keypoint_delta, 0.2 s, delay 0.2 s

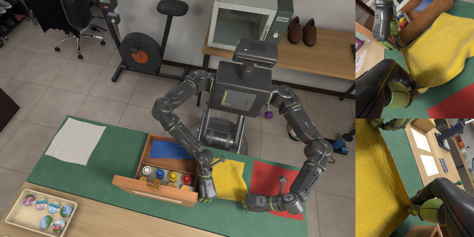R 142 1062 236, -23 96 -14, 41 -4 -91, 0, tips 19 49 124, 23 57 127, 7 49 126, -13 47 122, -27 49 109. L 346 1064 209, -10 100 1, 97 10 -21, 0, tips 14 -49 122, 23 -52 126, 3 -46 124, -12 -47 122, -28 -48 110. Base. Camera 1864, 1 84 54, 100 -1 0

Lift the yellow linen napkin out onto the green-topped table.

R498503489497499504501499496t501532482i496475490m497489494r500501500l500500500 L501503489501501498501501498t506475486i495523490m502508496r500499500l500500500 B500500500
